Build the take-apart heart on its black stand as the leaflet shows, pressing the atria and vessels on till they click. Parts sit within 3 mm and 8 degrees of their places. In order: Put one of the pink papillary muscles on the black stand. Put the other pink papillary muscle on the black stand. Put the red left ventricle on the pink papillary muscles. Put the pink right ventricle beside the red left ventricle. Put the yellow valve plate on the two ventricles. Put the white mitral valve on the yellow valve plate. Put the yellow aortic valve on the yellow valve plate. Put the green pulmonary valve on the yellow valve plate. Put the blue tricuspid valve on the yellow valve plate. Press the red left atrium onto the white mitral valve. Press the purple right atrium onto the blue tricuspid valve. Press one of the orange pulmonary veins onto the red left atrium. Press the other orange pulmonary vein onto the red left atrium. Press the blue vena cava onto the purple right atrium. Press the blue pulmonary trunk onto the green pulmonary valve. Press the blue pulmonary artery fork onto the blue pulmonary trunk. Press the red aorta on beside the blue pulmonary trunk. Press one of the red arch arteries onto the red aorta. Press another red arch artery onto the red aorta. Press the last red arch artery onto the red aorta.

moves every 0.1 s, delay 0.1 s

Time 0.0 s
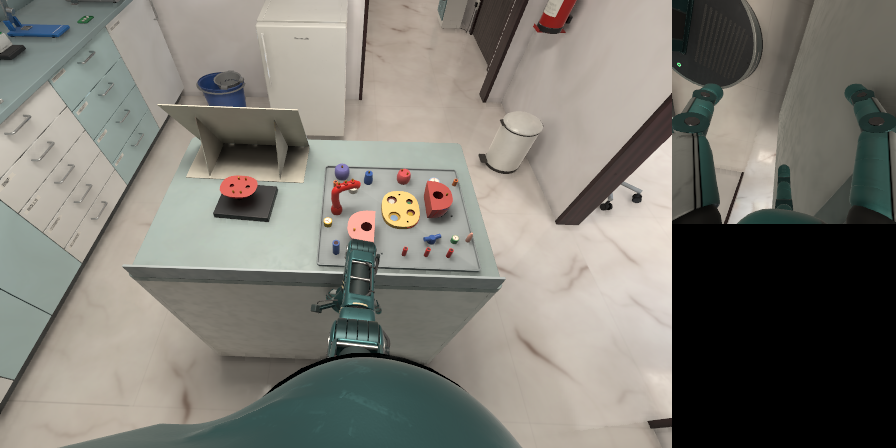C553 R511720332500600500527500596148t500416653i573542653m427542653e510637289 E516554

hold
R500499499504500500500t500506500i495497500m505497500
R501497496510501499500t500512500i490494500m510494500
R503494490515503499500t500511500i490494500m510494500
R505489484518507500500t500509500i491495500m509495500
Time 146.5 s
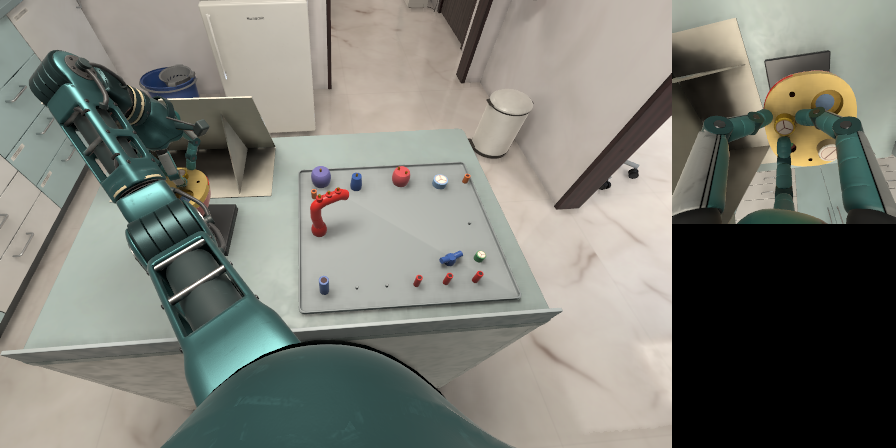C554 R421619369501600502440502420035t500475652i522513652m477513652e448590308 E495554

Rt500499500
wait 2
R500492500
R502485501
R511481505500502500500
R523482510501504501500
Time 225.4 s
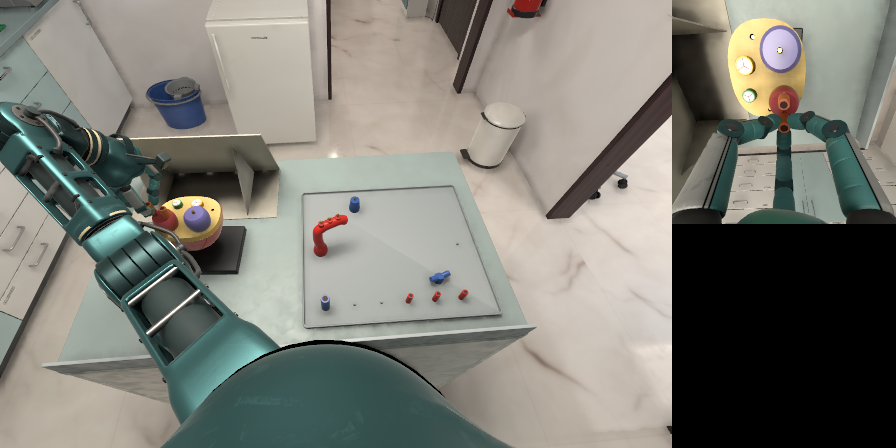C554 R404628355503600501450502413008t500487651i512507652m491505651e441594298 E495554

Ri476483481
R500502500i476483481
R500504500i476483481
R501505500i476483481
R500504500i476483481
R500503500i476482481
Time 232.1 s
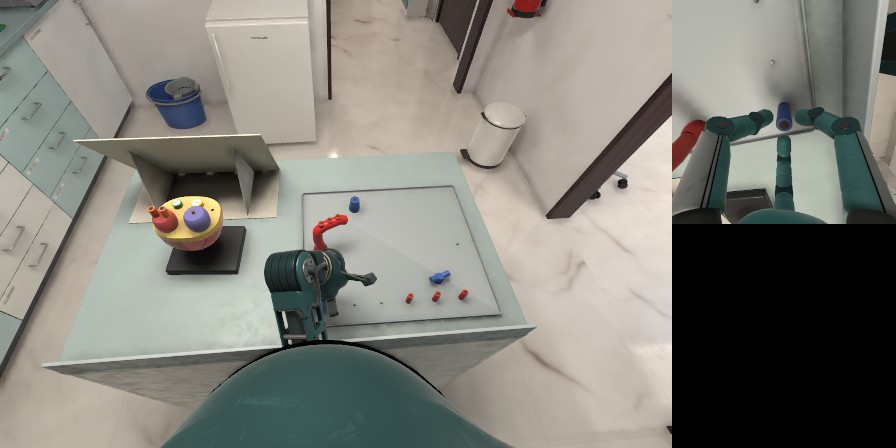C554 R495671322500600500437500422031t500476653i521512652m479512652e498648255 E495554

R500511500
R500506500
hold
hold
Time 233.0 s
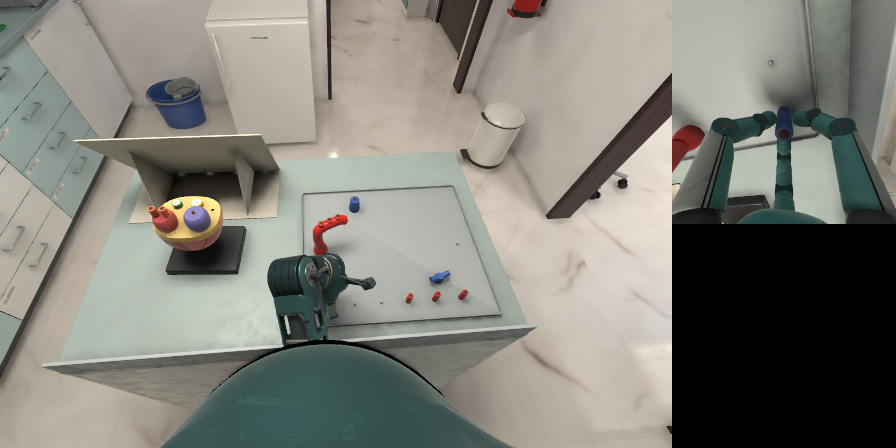C554 R495675322500600500437500422023t500481653i517510652m482510652e499649252 E495554

Rt500505500i496498500m504498500
Rt500500499i499500500m504498500
Rt500506497i494496497m505497497
Rt500516492i481489489m517490490
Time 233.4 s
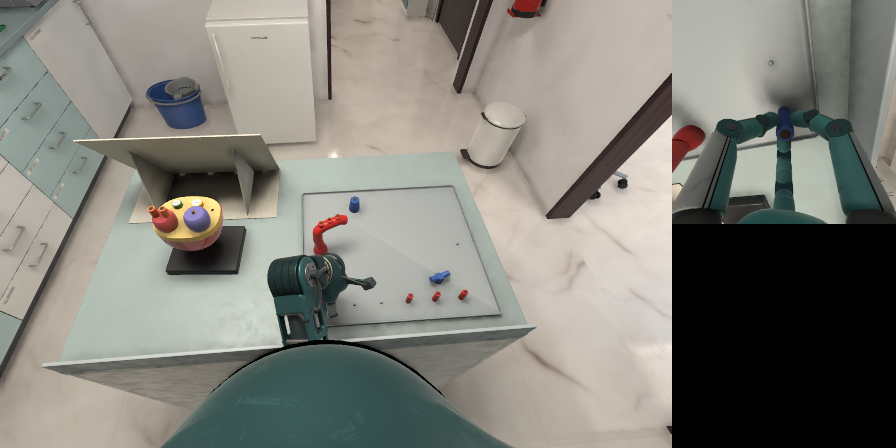C554 R495675322500600500437500422018t500483653i516509653m485509653e499649252 E495554

Rt500524487i472484480m526485481
Rt500519490i477486485m521488486
hold
R500497500
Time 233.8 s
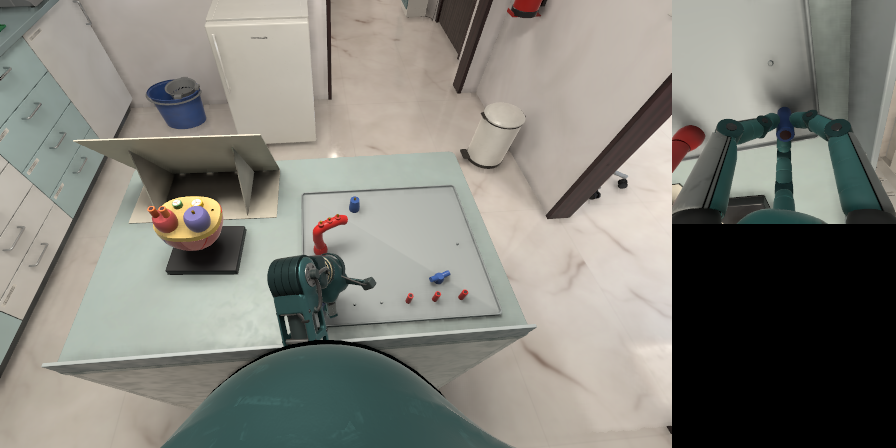C554 R495675322500600500437500422015t500486652i515508652m486508651e499649252 E495554

R500493500
R500490500
R500489501
R500488500
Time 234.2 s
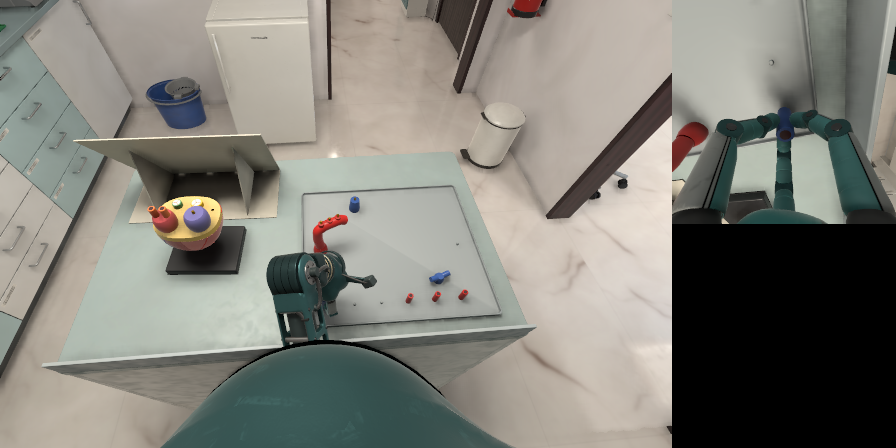C554 R495672322500600500437500422015t500486652i515508652m486508651e499648253 E495554

R500489500499500500500
R500493500
hold
hold
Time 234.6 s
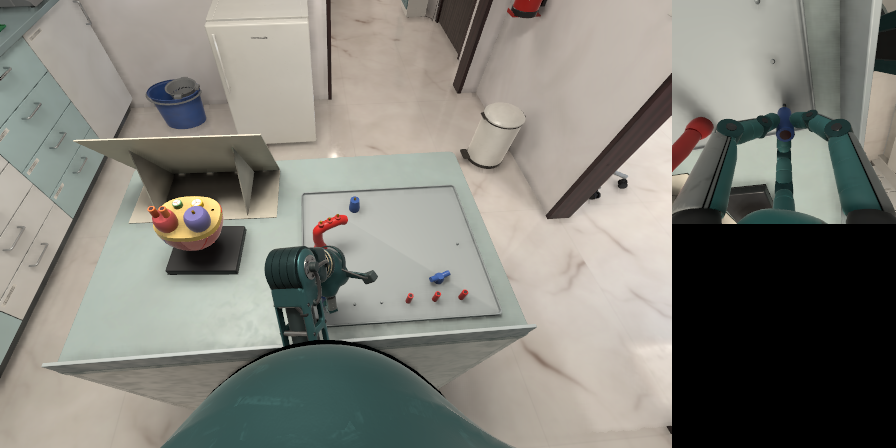C554 R495668322500600500437499422015t500486652i515508652m486508651e498648256 E495554

hold
R499493501
R498485503
R496477507501498500500
R493472512502497500500
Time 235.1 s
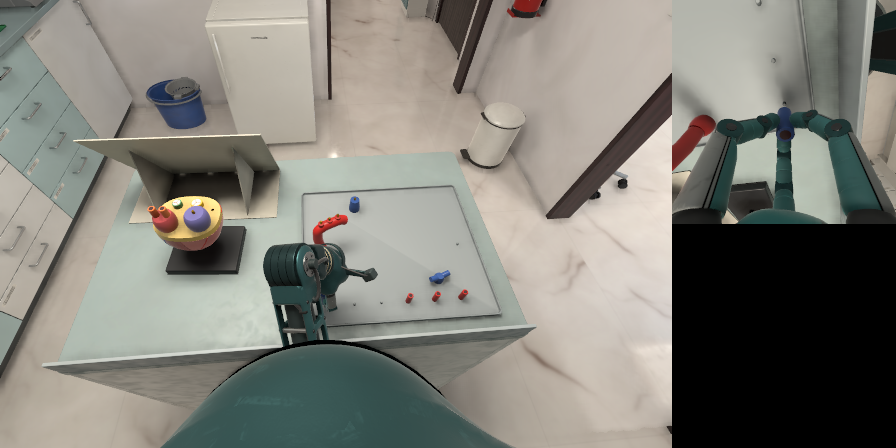C554 R495667323500600499437499422015t500486652i515508652m486508651e497648259 E495554

R487469520503495500500
R481467528504493500500
R475467533505491500500
R470467536505490501500
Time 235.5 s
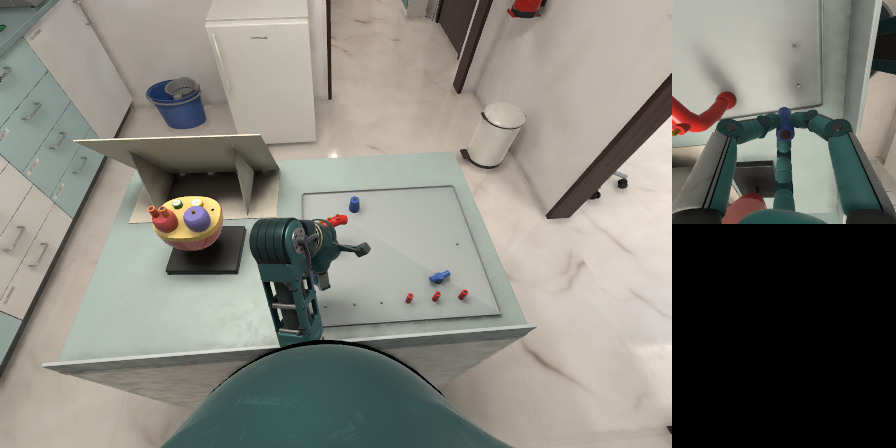C554 R490653331500600504443503418015t500486652i515508652m486508651e493644272 E495554

R463467535504489501500
R459468532502488500500
R455470528500486500500
R452472525499486500500
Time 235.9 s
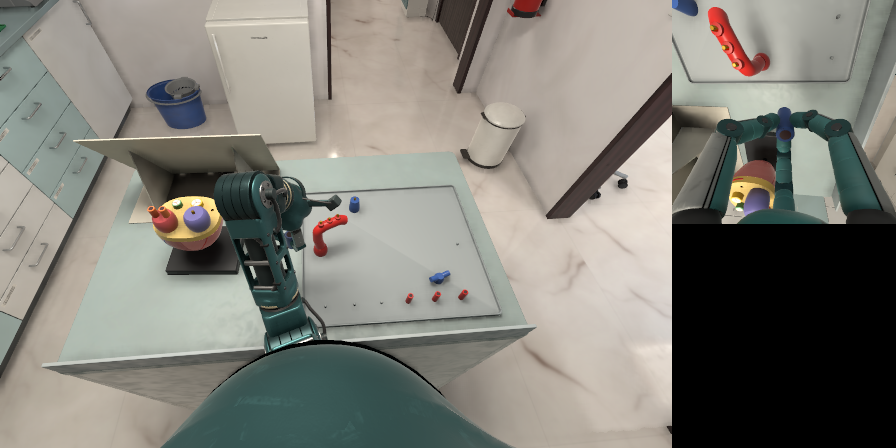C554 R477641344498600509454507411015t500486652i515508652m486508651e483636288 E495554

R449474521499486499500t500521489i474484482m524487484
R446476517498486499500t500519489i476485483m522488485
R445478512497486499500t500520489i474484482m524487484
R445479508497486499500t500523487i472483479m526485481
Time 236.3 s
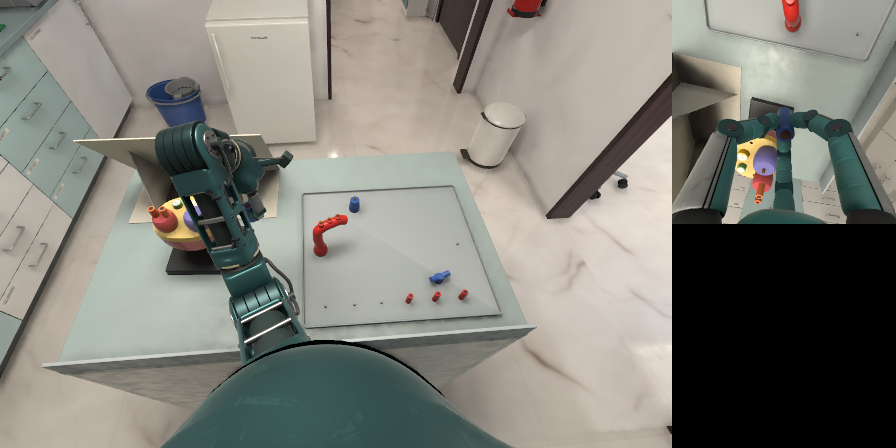C554 R454628354499600505476505403015t500486652i514508652m486508651e471623299 E495554

R449482504497487499500t500525484i469481475m529484478
R454486501497489499500
R463493500497491499500t500525485i469481476
R473500501499493499500i469481476
